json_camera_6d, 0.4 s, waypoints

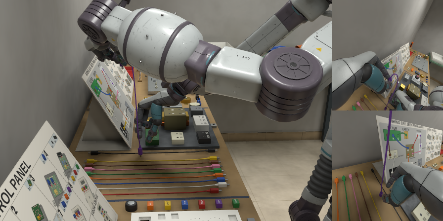R -70 82 1284, -23 97 7, -69 -22 69, 11, tips 22 36 153, 23 80 154, 9 54 93. L -139 -149 1140, 43 48 77, 80 20 -57, 0, tips 22 -44 153, 24 -72 156, 9 -55 82. Base. Camera 582, 0 -94 -34
{"right": {"position": [-0.070, 0.082, 1.284], "rotation": [-0.689, -0.112, -0.716, -0.686, -0.217, 0.695], "gripper": 0.011, "thumb": [0.022, 0.036, 0.153], "index": [0.023, 0.080, 0.154], "middle": [0.009, 0.054, 0.093]}, "left": {"position": [-0.139, -0.149, 1.140], "rotation": [0.421, -0.858, 0.294, 0.797, 0.196, -0.571], "gripper": 0.000, "thumb": [0.022, -0.044, 0.153], "index": [0.024, -0.072, 0.156], "middle": [0.009, -0.055, 0.082]}, "base": [0.000, 0.000, 0.000]}

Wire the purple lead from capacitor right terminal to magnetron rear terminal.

{"right": {"position": [-0.081, 0.120, 1.286], "rotation": [-0.737, -0.124, -0.664, -0.627, -0.241, 0.741], "gripper": 0.011, "thumb": [0.022, 0.036, 0.153], "index": [0.023, 0.081, 0.155], "middle": [0.008, 0.054, 0.093]}, "left": {"position": [-0.140, -0.149, 1.140], "rotation": [0.421, -0.858, 0.294, 0.798, 0.196, -0.571], "gripper": 0.000, "thumb": [0.023, -0.050, 0.151], "index": [0.025, -0.065, 0.154], "middle": [0.009, -0.055, 0.082]}, "base": [0.000, 0.000, 0.000]}
